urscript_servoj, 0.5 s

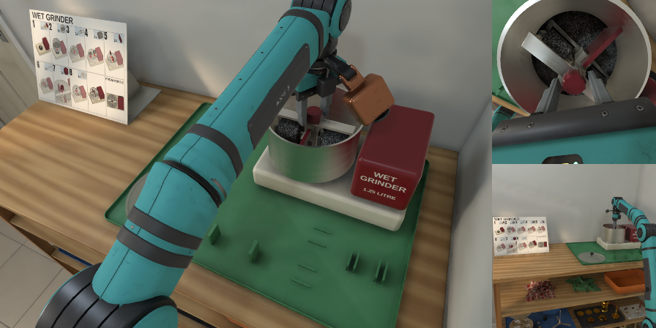R joints -10 22 59 0 98 120, 857 135 189, 0 0 -100, 94 -35 0, 47. Base. Camera 383 -163 667, 43 50 -75, 67 -74 -10
servoj([-0.1686, 0.3896, 1.0335, -0.0022, 1.7146, 2.0927])
rq_move(145)
set_base([0.000, 0.000, 0.0000])

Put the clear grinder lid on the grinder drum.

servoj([-0.1874, 0.3686, 0.9976, 0.0056, 1.7588, 2.0438])
set_base([0.000, 0.000, 0.0002])
